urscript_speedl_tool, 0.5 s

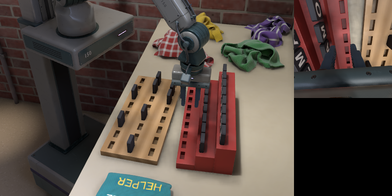R 116 686 861, 0 100 0, -98 0 21, 30. Base. Camera 821, -2 61 79, 100 3 0

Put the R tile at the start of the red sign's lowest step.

speedl(in_tool([-0.213, 0.095, 0.029, 0.00, 0.00, 0.06]), a=5)
rq_move(185)
set_base([0.000, 0.000, 0.000])
